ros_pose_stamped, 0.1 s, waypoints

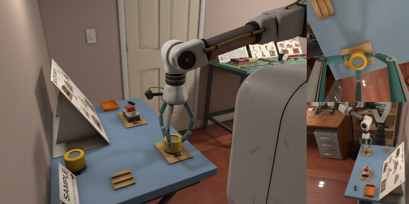R 524 -29 45, 0 0 -100, 79 -62 0, 53, tips 0 -33 199, 30 15 199, -26 18 199. Base. Camera -35 200 427, 89 -26 -37, -28 -96 -1
pose: {position: {x: 0.5244, y: -0.0292, z: 0.0449}, orientation: {x: -0.900, y: -0.436, z: 0.000, w: 0.002}}
gripper: {position: 0.0528}
thumb: {thumb_x: 0.0000, thumb_y: -0.0331, thumb_z: 0.1987}
index: {index_x: 0.0298, index_y: 0.0148, index_z: 0.1991}
middle: {middle_x: -0.0263, middle_y: 0.0182, middle_z: 0.1992}
base: {forward: 0.0000, left: 0.0000, turn_left: 0.000}

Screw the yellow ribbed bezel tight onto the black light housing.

pose: {position: {x: 0.5246, y: -0.0287, z: 0.0459}, orientation: {x: -0.956, y: -0.292, z: 0.000, w: 0.003}}
gripper: {position: 0.0386}
thumb: {thumb_x: 0.0000, thumb_y: -0.0185, thumb_z: 0.1952}
index: {index_x: 0.0068, index_y: 0.0078, index_z: 0.1936}
middle: {middle_x: -0.0108, middle_y: 0.0032, middle_z: 0.1937}
base: {forward: -0.0008, left: -0.0002, turn_left: 0.001}
